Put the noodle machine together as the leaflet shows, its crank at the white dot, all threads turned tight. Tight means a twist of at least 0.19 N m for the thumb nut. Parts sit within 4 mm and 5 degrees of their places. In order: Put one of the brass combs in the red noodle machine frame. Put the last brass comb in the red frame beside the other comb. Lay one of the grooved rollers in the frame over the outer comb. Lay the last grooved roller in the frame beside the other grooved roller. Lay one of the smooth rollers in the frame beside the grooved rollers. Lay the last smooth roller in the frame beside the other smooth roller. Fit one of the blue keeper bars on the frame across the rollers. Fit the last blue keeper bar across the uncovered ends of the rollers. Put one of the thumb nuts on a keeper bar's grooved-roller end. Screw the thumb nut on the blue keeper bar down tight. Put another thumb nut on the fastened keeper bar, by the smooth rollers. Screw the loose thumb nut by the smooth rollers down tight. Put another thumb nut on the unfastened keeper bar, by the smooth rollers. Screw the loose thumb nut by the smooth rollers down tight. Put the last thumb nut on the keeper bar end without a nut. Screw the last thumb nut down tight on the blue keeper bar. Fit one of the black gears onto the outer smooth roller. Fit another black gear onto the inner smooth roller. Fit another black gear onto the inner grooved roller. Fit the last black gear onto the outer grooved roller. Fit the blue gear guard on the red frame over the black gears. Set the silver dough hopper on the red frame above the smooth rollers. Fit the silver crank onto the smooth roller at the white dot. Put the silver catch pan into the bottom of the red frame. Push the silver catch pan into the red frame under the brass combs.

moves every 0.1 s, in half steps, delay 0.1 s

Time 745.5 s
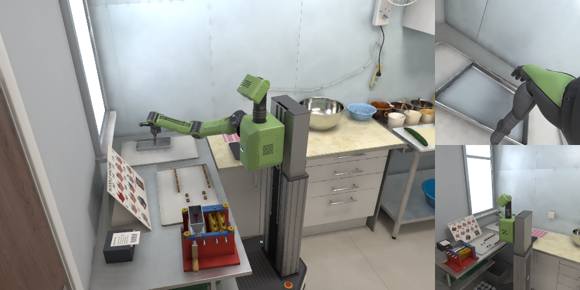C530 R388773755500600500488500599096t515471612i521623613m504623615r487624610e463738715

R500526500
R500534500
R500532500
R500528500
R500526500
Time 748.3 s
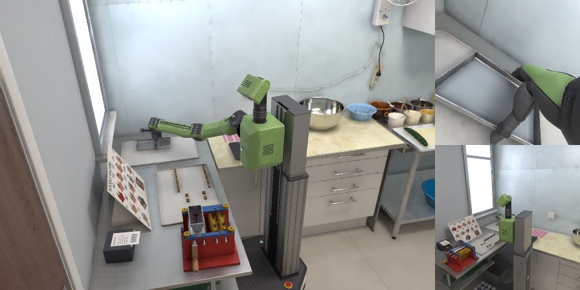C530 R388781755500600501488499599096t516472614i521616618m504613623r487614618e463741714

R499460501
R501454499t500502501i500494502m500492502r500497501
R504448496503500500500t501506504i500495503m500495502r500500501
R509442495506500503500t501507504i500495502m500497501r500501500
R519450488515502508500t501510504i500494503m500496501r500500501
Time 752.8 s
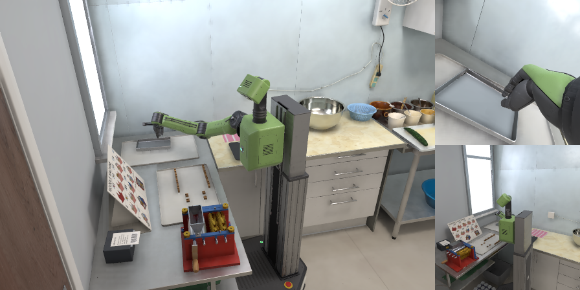C530 R392765753494599513488486598018t515529625i521563626m504562625r488564622e469742720

R477524511483500494500t500473500i500528500m500525501r500524500
R480526508486500494500t500473500i500528500m500524501r500527500
R486524505489500497500t500476498i500522499m500525500r500525500
R491516503t500476493i500526492m500528494r500525495
R497506500t500477490i500525487m500529488r500527488
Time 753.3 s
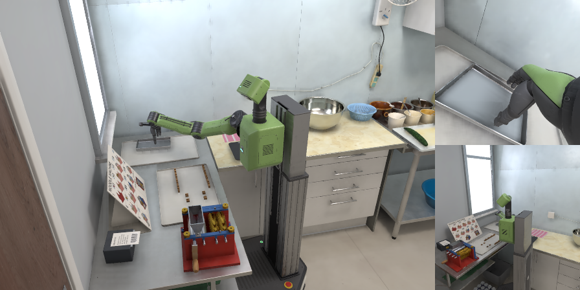C530 R388771754499600502488498599096t515490623i521604624m504603625r487604621e463739715

Rt500480490m500520489
Rt497489493
Rt499495496
Rt500499498
hold
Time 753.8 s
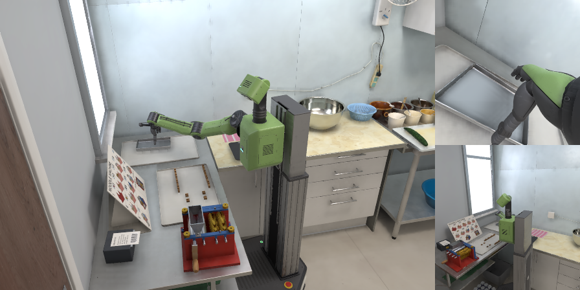C530 R388772754498600502488498599096t514470613i521623613m504623614r487624611e464739715

R501508501t501500500
R500524503499500499500
R500534503
R500532500
R501528499
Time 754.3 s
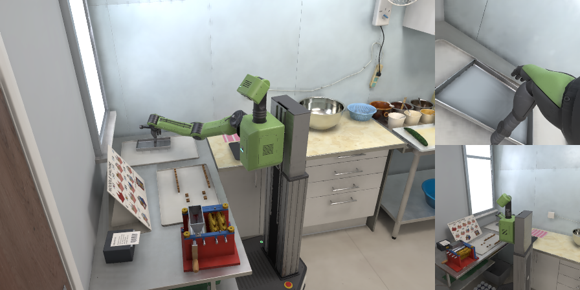C530 R388778755499600502488498599096t515471613i521623613m504623614r487624611e464741714

R500526500
R501520501
hold
hold
Rt501500500i500494504m500495504r500495504
hold
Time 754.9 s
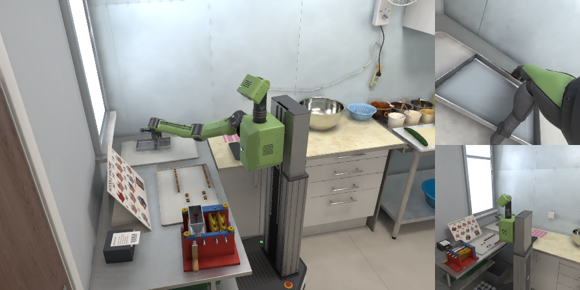C530 R388781755499600502488498599096t515469612i521623613m504623615r487624611e464742714

Rt501500500i500494504m500495504r500495504
Rt500501500i500495503m500494503r500494504
Ri500495503m500494503r500494504
Rt500501500i500495503m500495503r500494503
Rt501500500i500501499m500496503r500494503
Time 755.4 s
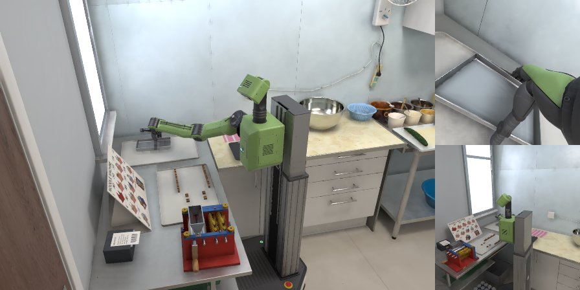C530 R388781755499600502488498599096t515468610i521615619m504614621r488614618e464742714

Rm500496503r500495503
Rt500504503i500496502m500499500r500499500
Rt500513508i500490505m500496500r500498501
Rt500521511i499484506m500493500r500495501
Rt500521509i499483505m500491501
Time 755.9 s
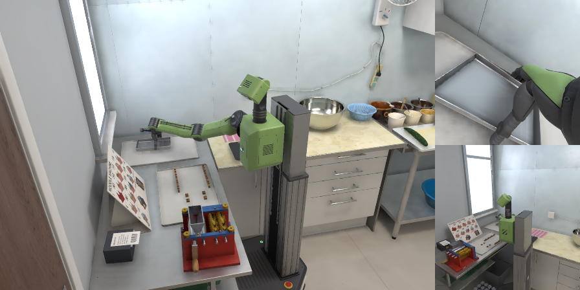C530 R388781755499600502488498599096t516472614i521615619m504613622r487613619e464742714

R500502500t499517507m500490501r500493502
Ri500482506m501489502
Rt498513505i500481506
Rr501492503
hold
Rt498512504m500488502
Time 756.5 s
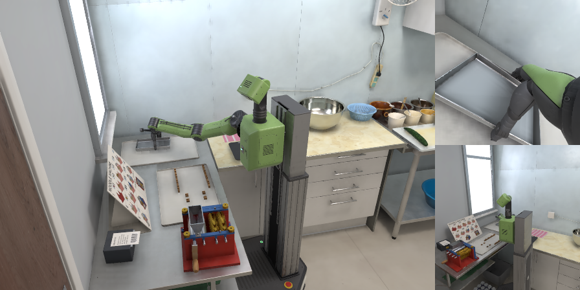C530 R387781755499600501488499599096t515475617i521615619m504613622r488613618e464741714

R503496500
R503492500t498511504r500491503
R503488500
R504486502t496510503i500481506r501490503
R503484500
R503486500t494509503i500481506m501488502
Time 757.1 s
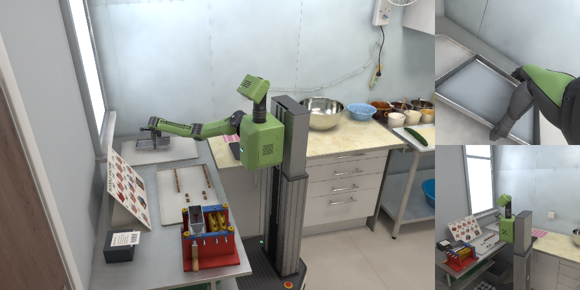C530 R388779755499600502488498599096t517476617i521614619m503613622r488613619e464741714

R500490500
R500494500
Rt493508502i499480506
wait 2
R500496500
R500486500501500501500
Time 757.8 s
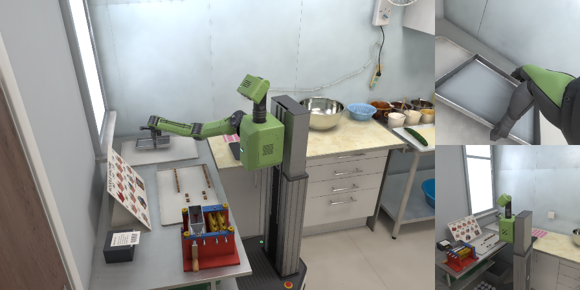C530 R388778755499600502488498599096t516475617i521614619m504613622r488613619e464741715

R501476499
R500472497
R500470497
R500464497i500479506m501487502r501489503
R503458494501504504500
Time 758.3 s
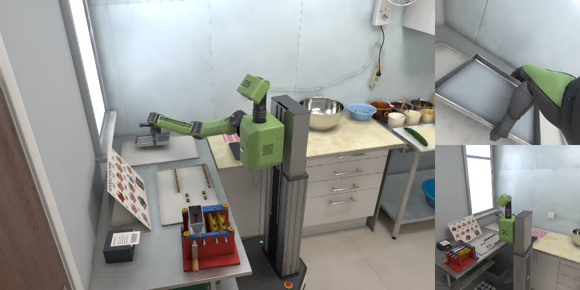C530 R388771755499600502488498599096t516475617i521614619m504613622r488613619e464739716

R509458483507510513500
R518464472513516520500
R525476460515518527500
R528486454515518530500
R533492453513516532500
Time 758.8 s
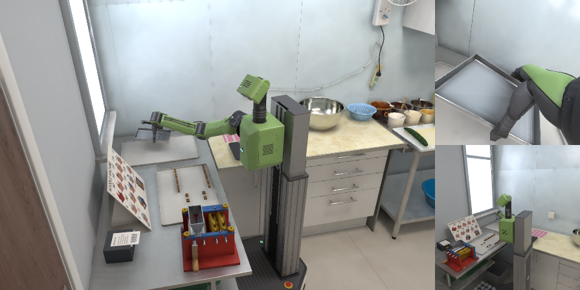C530 R392763747480597514503486599096t516475617i522614619m504613622r488612619e471744721

R534494454510512531500
R531494454507508531500
R531494454505506531500
R533492456503502530500
R533488456503500527500
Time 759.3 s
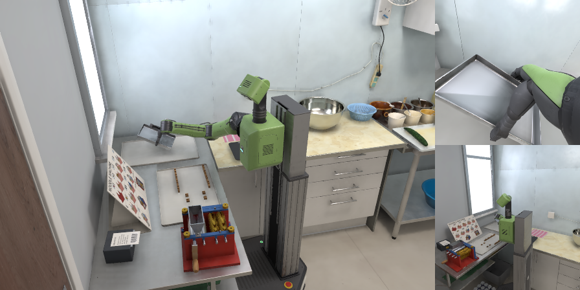C530 R400761736454586524515481597096t516475617i522614619m504613622r488613619e483748727

R531486457502498526500
R530484459501496524500
R530484459499494523500
R530486459499492523500t495509503
R531488460498490521500
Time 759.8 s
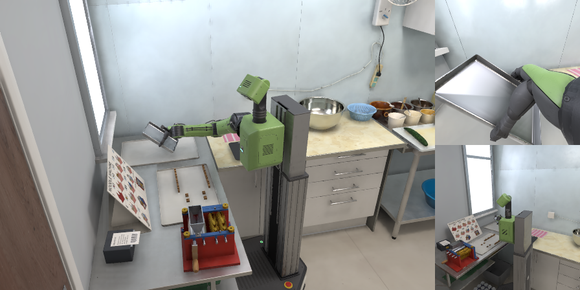C530 R408756724435573521515484598096t516475617i522614619m504613622r488613619e491745734

R534492460497490517500
R537498460495492513500
R538504465494492511500
R539508469493492510500
R541514470493492507500
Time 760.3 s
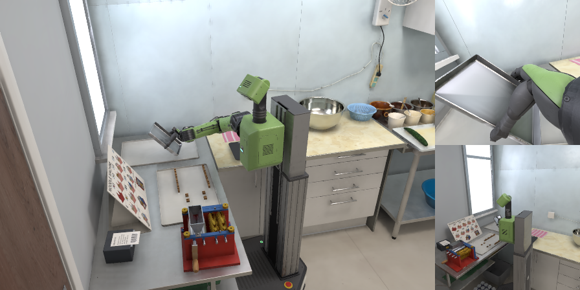C530 R417756715424564513509490599096t516475617i522614619m504612622r488612619e497741739

R542518475493494504500
R540522479493496501500
R539524483493498501500
R534522487493498498500
R521514494
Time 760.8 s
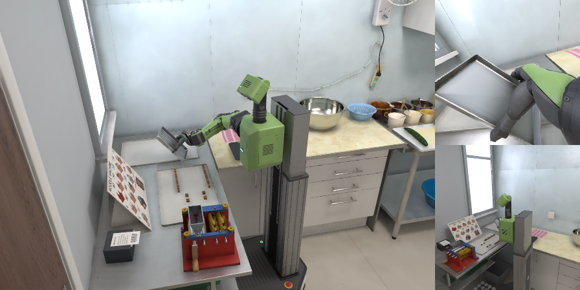C530 R428762709422563506505497600096t516475617i522614619m504612622r488612619e502738742

hold
hold
hold
R501498499
R501494499
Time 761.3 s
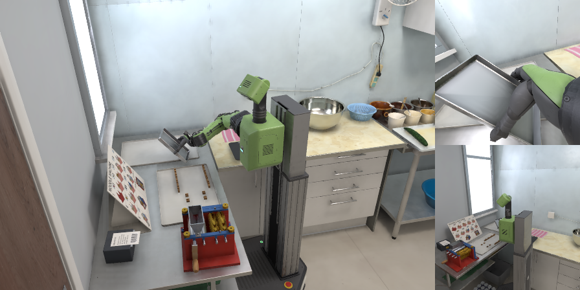C530 R429762709423563506505497600096t516475617i522614619m504612622r488612619e502738742

R501486499e500486500
R500478500e501474501
R500468500e501464501
R501460499e500460500
R501452499e499456501
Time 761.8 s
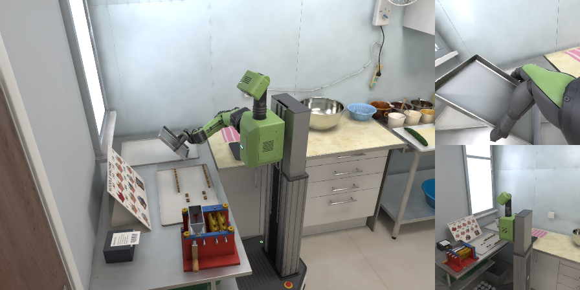C530 R429756709423563505505497600096t516475617i522614619m504612622r488612619e502732742

R500446500e497454500
R500444500e496454498
R500446500e497454500
R501450501e499454501
R501454501e499452501
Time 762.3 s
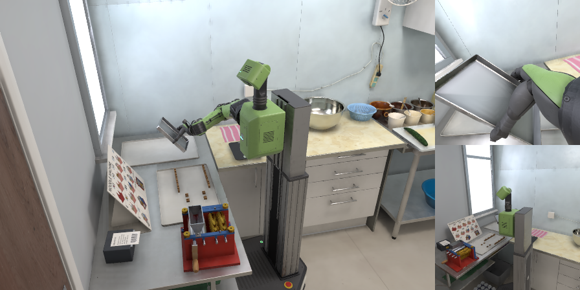C530 R428742709423563506505497600096t516475617i522614619m504612622r488612619e502719742

R501450501e499454501
R501450501e499454501
R501452501e499454501
R501454501e500454500
R501452501e500454500
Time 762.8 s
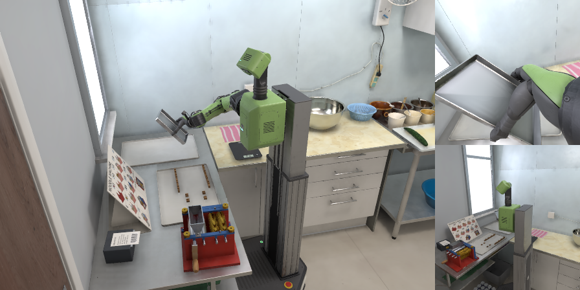C530 R428729709423563506505497600096t516475617i522614619m504612622r488612619e502707742

R501452501e500454500
R500452500e500454500
R500454500e500454500
R501454501e501454501
R503452500e499452501
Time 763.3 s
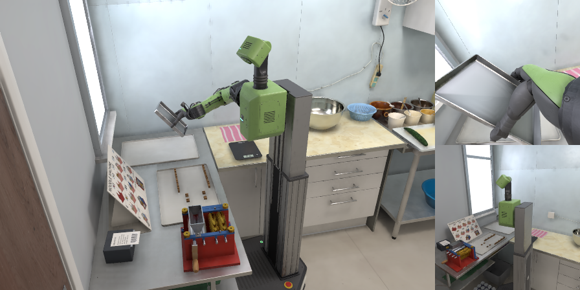C530 R428717709423563506505497600096t516475617i522614619m504612622r488612619e502694742

R503450500e499454501
R501452501e499454501
R500454500e500454500
R500452500e500454500
R501452501e499454501
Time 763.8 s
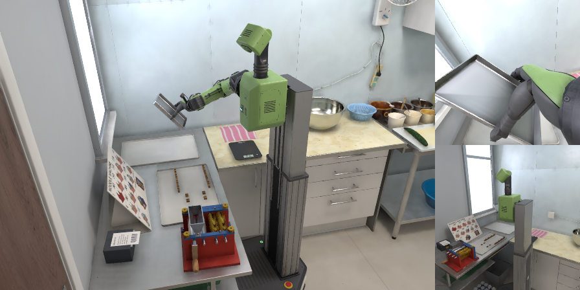C530 R428704709423563506505497600096t516475617i522614619m504612622r488612619e502682742

R501454501e500452503
R501460501e501452501
R500466500e503456503
R501476499e501468501
R501486499e500484500
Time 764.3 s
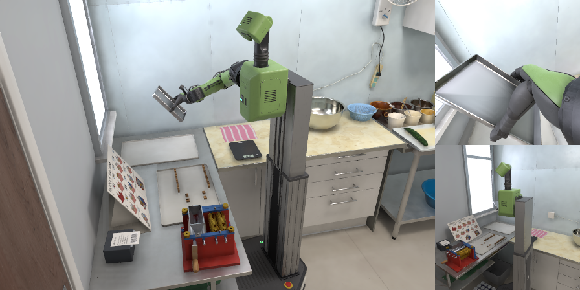C530 R428695709423563505505497600096t516475617i522614619m504612622r488612619e502670742

hold
hold
hold
B500500497
B500500490
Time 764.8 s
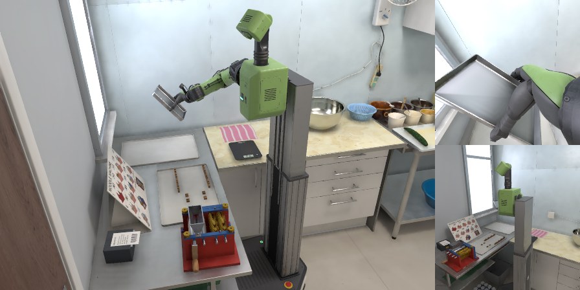C530 R429694709423564505505497600096t516475617i522614619m504612622r488612619e503670742

B500500479
R503498500 B500500469
B500500460
B500500452
R503498500 B500500445
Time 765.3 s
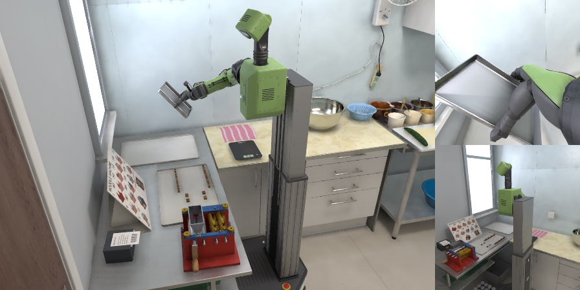C530 R439694724424564515517497598096t516475617i522614619m504612622r488612619e516670748

B500500438
B500500432
B500500427
R503498500 B500500423
B500500420
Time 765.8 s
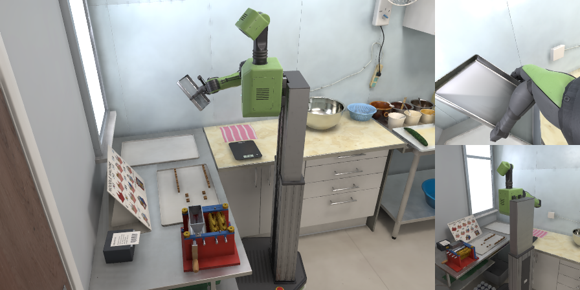C530 R467694751431563534542497591096t516475617i522614619m504612622r488612619e547669754

B500500419
B500500419
R501498499500502500500 B500500419
B500500421
B500500424
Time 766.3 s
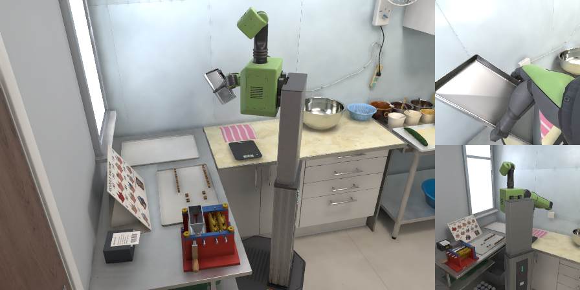C530 R506694772445564554568497573096t516475617i522614619m504612622r488612619e584670751

R499498499 B500500429
B500500434
B500500441
B500500448
B500500456
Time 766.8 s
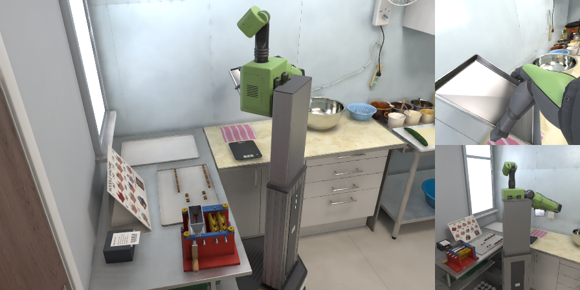C530 R541694780459564565583497555096t516475617i522614619m504612622r488612619e611670741

B500500464
R497498500 B500500474
B500500483
R496498498500498500500
B497500499
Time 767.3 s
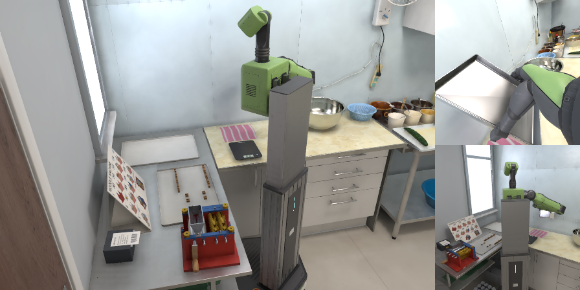C530 R553694781464564569588497548096t516475617i522614619m504612622r488612619e620670735

B490500501
B482500501
R506496495501500501500 B474500500
B467500500
B460500500
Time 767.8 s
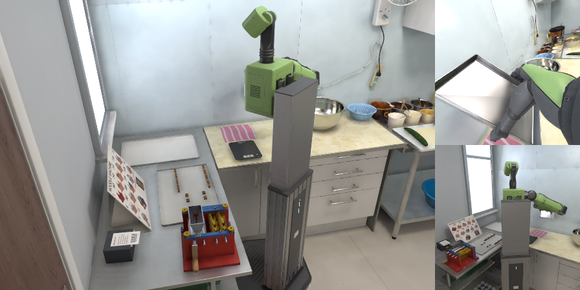C530 R561694774464563569587497548096t516475617i522614619m504612622r488612619e629670729

B454500500
B449500499
B443500499
B438500499
B435500500
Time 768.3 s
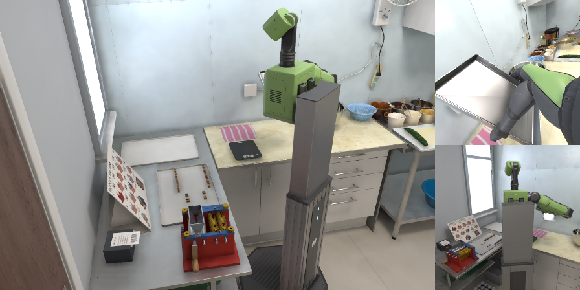C530 R584694756464563569588497548096t516475617i522614619m504612622r488612619e651669710

B432500500
B430500500
B429500499
B428500499
B428500499
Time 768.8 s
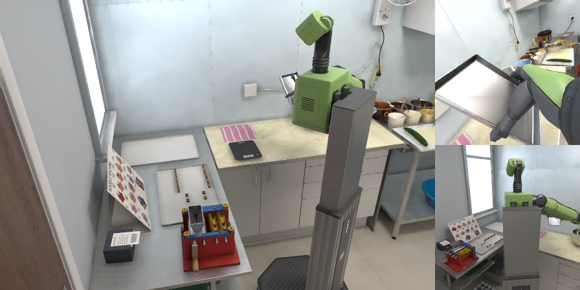C530 R614694732464563569588497548096t516475617i522614619m504612622r488612619e681669687

B430500500
B432500500
B435500500
B439500499
B443500499
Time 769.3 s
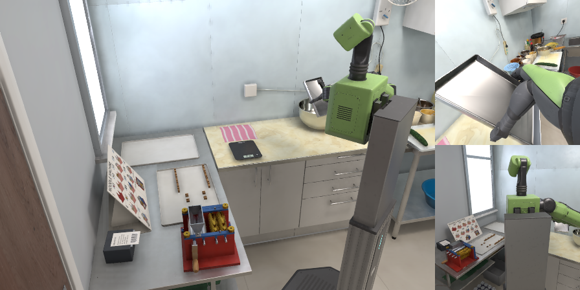C530 R642694709464563569588497548096t516475617i522614619m504612622r488612619e709669664

Rt496509503i499479506r500490503 B448500500
B454500500
B460500500
B467500500
B475500500
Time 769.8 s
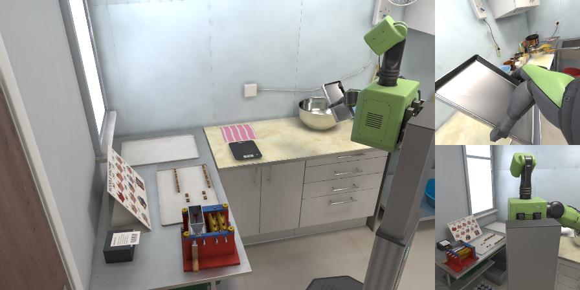C530 R661694694464563569588497548096t516475617i521614619m504612622r488612619e728669649

B482500500
B490500500
hold
B500500504
B500500511
